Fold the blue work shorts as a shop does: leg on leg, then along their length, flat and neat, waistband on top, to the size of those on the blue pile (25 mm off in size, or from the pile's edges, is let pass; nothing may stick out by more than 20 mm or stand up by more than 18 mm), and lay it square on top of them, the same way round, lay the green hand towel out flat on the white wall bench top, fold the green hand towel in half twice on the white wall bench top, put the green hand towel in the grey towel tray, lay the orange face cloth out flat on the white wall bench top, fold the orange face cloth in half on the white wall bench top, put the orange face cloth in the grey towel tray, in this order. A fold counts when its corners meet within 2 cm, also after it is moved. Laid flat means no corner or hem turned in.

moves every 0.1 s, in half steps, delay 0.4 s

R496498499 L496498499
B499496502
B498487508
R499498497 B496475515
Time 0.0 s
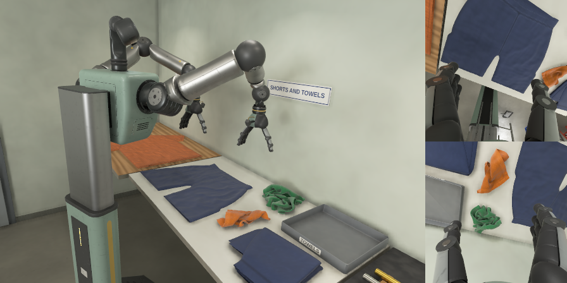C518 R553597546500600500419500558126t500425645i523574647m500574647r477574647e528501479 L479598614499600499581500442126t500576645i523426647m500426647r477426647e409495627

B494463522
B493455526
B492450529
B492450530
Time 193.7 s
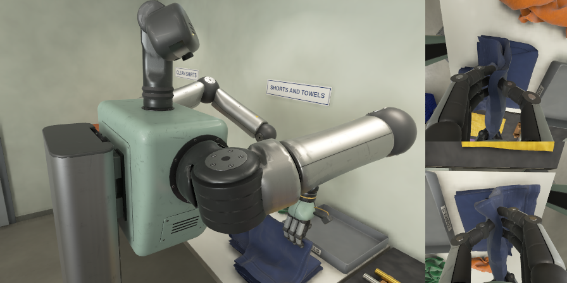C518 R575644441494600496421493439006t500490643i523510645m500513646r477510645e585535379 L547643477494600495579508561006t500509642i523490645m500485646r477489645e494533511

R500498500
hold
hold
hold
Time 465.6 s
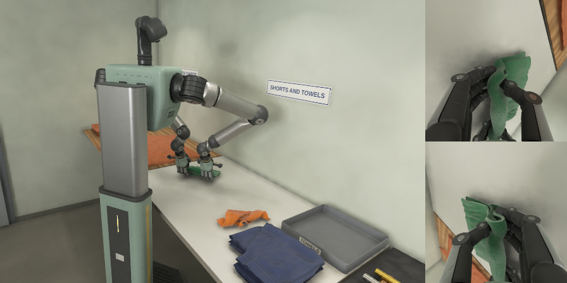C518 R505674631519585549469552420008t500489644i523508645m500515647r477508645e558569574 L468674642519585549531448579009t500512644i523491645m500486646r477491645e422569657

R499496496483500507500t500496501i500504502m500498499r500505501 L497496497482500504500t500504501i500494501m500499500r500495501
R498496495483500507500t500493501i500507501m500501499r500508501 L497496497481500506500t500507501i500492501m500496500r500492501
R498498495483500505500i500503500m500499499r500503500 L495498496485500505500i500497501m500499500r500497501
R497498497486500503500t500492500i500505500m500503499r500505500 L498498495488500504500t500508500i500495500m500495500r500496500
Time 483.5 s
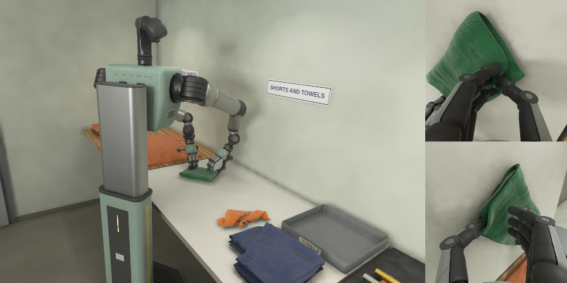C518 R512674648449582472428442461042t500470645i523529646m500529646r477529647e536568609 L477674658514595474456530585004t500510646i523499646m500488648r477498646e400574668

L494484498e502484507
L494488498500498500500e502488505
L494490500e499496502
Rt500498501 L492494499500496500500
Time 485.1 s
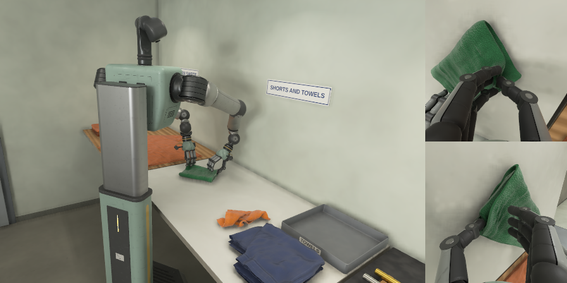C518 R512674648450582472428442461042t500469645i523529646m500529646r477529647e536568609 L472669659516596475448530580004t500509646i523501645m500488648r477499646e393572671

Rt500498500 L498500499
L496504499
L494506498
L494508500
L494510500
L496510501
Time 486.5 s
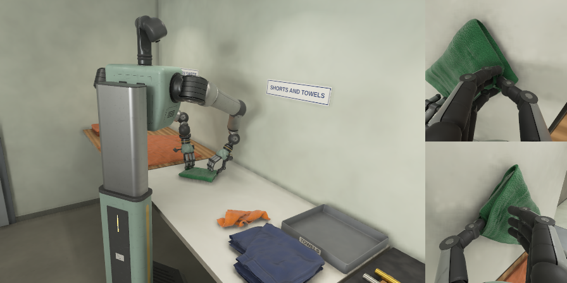C518 R512674648449582472428442461042t500469645i523529646m500529646r477529647e536568609 L471673659516596475448530580004t500509646i523501645m500488648r477499646e393574670

L495500502507500505500t500502499i500491501m500502499r500493501
L495500502505500504500t500500499i500497500m500504498r500498500
Rt500498501 L495498502504500501500t500503499i500495500m500500498r500495500
L496498501504500501500t500501499i500499500m500501498r500499500
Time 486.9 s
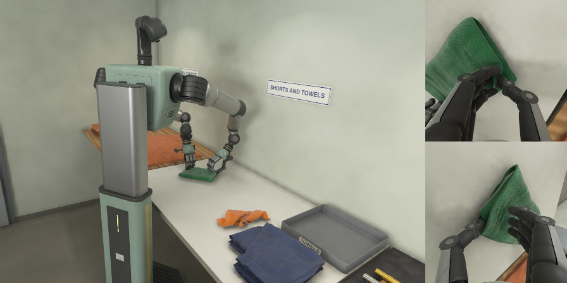C518 R512674647449582472428442461042t500469645i523529646m500529646r477529647e536568609 L471674659511598484446520582005t500510646i523497646m500488648r477496646e396573669

L495498502503500503500t500504499i500496500m500497499r500496500
L497498503503500503500t500503499i500498500m500498499r500498500
L497498503504500501500t500505499i500495500m500494500r500495500
Lt500502500i500497500m500497501r500497500
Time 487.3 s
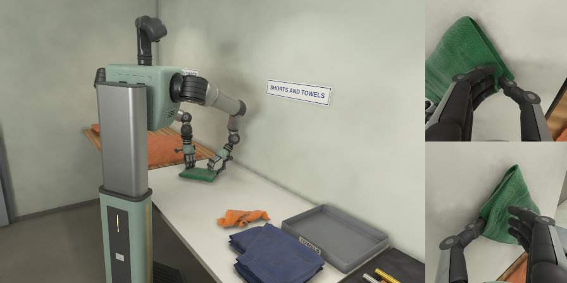C518 R512674648449582472428442461042t500469645i523529646m500529646r477529647e536568609 L471674660509599487446515583006t500513645i523490646m500489647r477490647e397573669

Rt500498500 L495498502502500501500t500504501i500495500m500495501r500495500
L495498502504500501500
L495498502t500505500i500494500m500494500r500494500
L495500502t500502500i500498500m500498500r500498500
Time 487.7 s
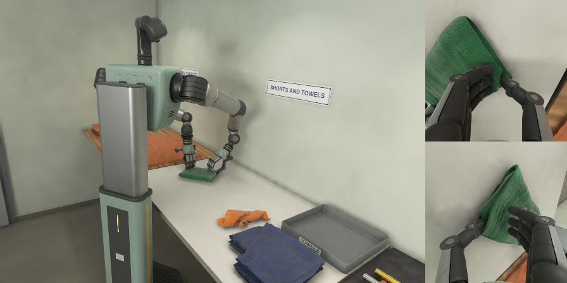C518 R512674648449582472428442461042t500469645i523529646m500529646r477529647e536568609 L470674661507599490446512583012t500516644i523487646m500487645r477487647e398572669

L495500502502500501500t500504500i500496500m500496500r500496500
L495498502t500502500i500498500m500498500r500498500
L497498503501500503500t500505500i500495500m500495500r500495500
L497498503t500502500i500499500m500499500r500498500
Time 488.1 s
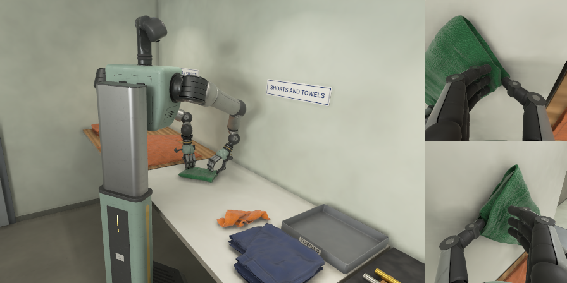C518 R512674648450582472428442461042t500469645i523529646m500529646r477529647e536568609 L470674661506599492446510583021t500520645i523482646m500482646r477482647e398572669

L496498501502500501500t500505500i500496500m500496500r500496500
L495498502t500502500i500498500m500498500r500498500
L495498502t500505500i500495500m500495500r500495500
L495498502t500502500i500498500m500498500r500499500
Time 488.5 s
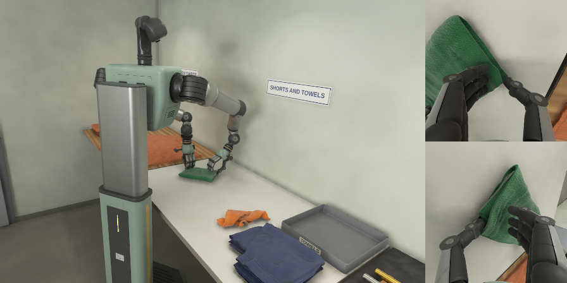C518 R512674648450582472428442461042t500469645i523529646m500529646r477529647e536568609 L469674662505600493446509583029t500524645i523477646m500477646r477477647e399571669

L495498502502500501500t500504500i500496500m500496500r500496500
Lt500502500i500499500m500499500r500499500
L497498501t500505500i500496500m500496500r500495500
L495500502t500502500i500499500m500499500r500498500
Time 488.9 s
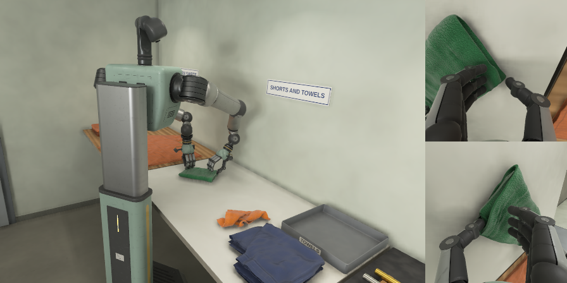C518 R512674648450582472428442461042t500469645i523529646m500529646r477529647e536568609 L468674663504600493446508584035t500527645i523474647m500475646r477474647e398571669

L495500502t500504500i500496500m500496500r500495500
L495498502502500501500t500507500i500493500m500493500r500493500
L495498502t500510500i500490500m500490500r500491500
Lt500510500i500490500m500490500r500490500
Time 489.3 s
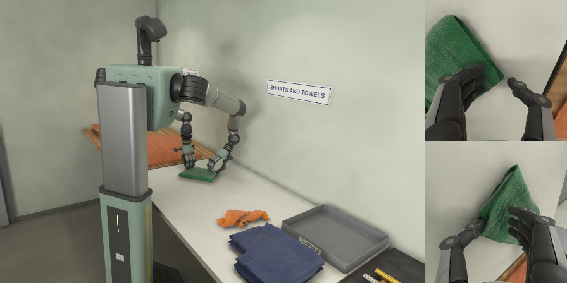C518 R512674648449582472428442461042t500469645i523529646m500529646r477529647e536568609 L468674664504600494446507584041t500530645i523471647m500472646r477472647e398571669

Lr500493500
L498498499
hold
hold
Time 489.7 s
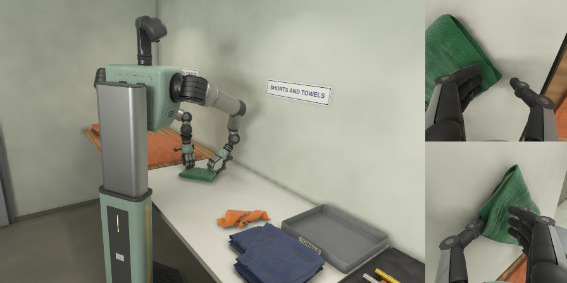C518 R512674648450582472428442461042t500469645i523529646m500529646r477529647e536568609 L467674665504600495446506584054t500536645i523465647m500465647r477465647e398571669

hold
R499496497
R499494497
R501492498
R502490501
R506490502499498502500t500499500
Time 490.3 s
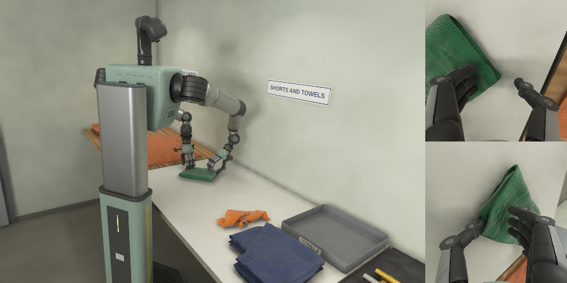C518 R512674648449582472428442461042t500469645i523529646m500529646r477529647e536568609 L467674665504600495446506584067t500543645i523459647m500459646r477458647e398571670

R508490501t500501500
R510492502500500500500
R511494504
R512496502
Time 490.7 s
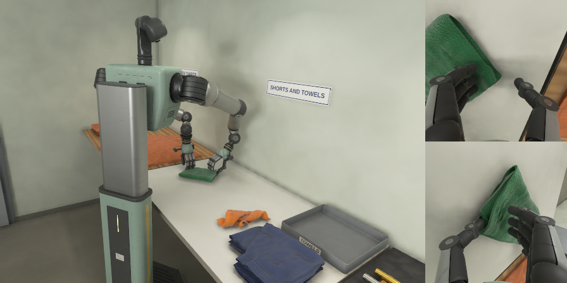C518 R513672648449582472428442461043t500468645i523529646m500529646r477529647e535567610 L467674665504600495446506584067t500543645i523459647m500459646r477458647e398571670

R512494502e487494512
R511494504501500498500
R511494504
R509496503
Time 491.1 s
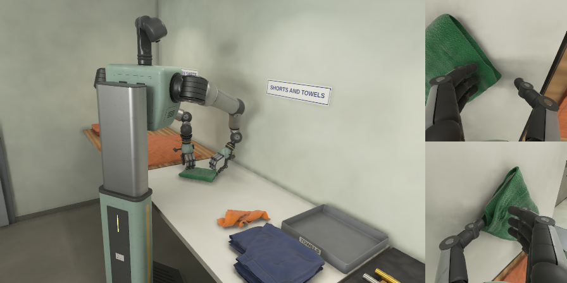C518 R515671649449581472429442461043t500469645i523529646m500529646r477529647e533566611 L467674665504600495446506584067t500543645i523458647m500459646r477458647e398571670

R510498502501500498500
R508498501
R508496501
R508496503503500499500
